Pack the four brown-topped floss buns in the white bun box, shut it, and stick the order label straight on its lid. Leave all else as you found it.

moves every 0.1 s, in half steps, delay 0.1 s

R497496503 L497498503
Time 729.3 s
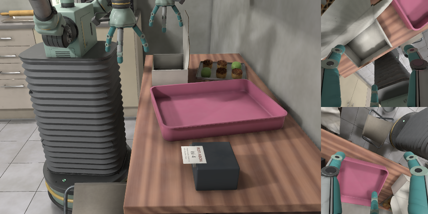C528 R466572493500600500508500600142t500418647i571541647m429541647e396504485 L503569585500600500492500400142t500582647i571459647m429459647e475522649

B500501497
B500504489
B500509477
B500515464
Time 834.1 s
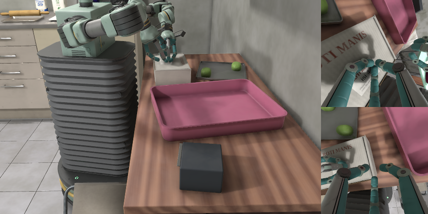C528 R498599563546589504441533426029t500477647i519511646m480511647e469544491 L507612593502572431502431428005t500511647i509495646m491495647e502569703

L494398540
L494412542
L496442533i500500499
hold
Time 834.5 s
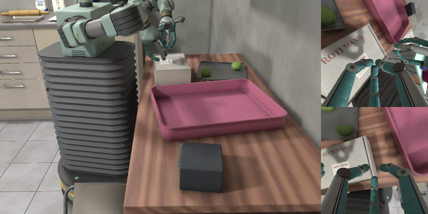C528 R498599563546589504441533426029t500477647i519511646m480511647e469544491 L506595599502572431502431428006t500511647i509494647m491495647e498560709

hold
hold
hold
R499484493t500496500i503502500m497502500 L496478513t500504500i504498500m496498500
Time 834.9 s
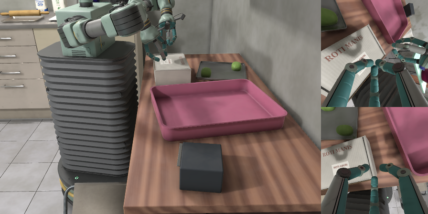C528 R499599563546589504441533426029t500477647i519511646m480511647e469544491 L506593600502572431502431428005t500511647i509494646m491495647e497559710

R501468487t500488500i511507500m490506500 L496456527t500513500i511494500m488494500
R504456482t500485500i514508500m487508500 L497438537t500520500i518490500m482490500
R504454482m489506500 L497436540t500518500i517491501m483490500
R504456482 L497438540
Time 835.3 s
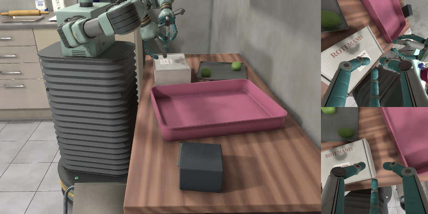C528 R499595561546589504441533426048t500467647i527516647m473516647e467542489 L506588604502572431502431428026t500522647i518490646m482490647e494557713

R504458482 L497442537e474476523
R501470487 L497458525m498499500
R499484493
hold
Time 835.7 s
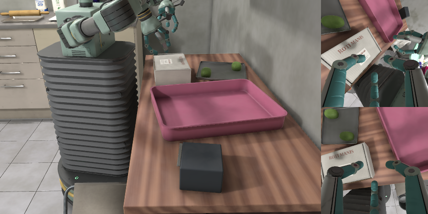C528 R500588558546589504441533426061t500462647i534519647m467519647e463539487 L506578610502572431502431428050t500533647i529484647m471483647e490553717

hold
hold
hold
hold
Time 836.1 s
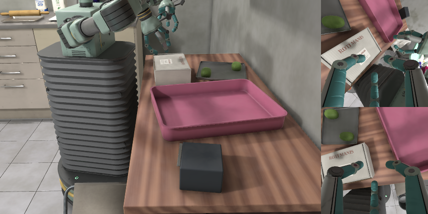C528 R500588558546589504441533426061t500462647i534519647m467519647e463539487 L506577611502572431502431428051t500533647i529484647m471483647e490552718

hold
hold
hold
hold
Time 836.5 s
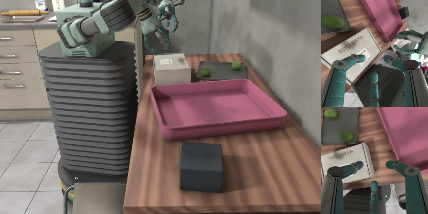C528 R500588558546589504441533426061t500462647i534519647m467519647e463539487 L506577611502572431502431428051t500533647i529484647m471483647e490552718

hold
hold
hold
hold
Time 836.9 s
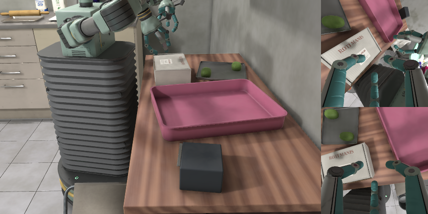C528 R500588558546589504441533426061t500462647i534519647m467519647e463539487 L506577611502572431502431428051t500533647i529484647m471483647e490552718

done
